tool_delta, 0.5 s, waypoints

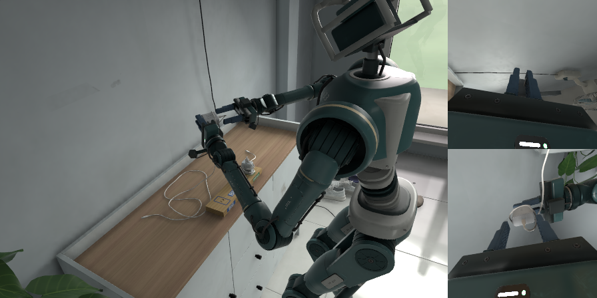R -44 501 1112, -90 0 -44, 42 29 -86, 56. L -132 496 1082, -43 -31 85, 13 -95 -29, 14. Base. Camera 809, -4 50 86, 100 8 0

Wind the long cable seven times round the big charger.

R500501500500501500500 L486500499500500500487 B500500500
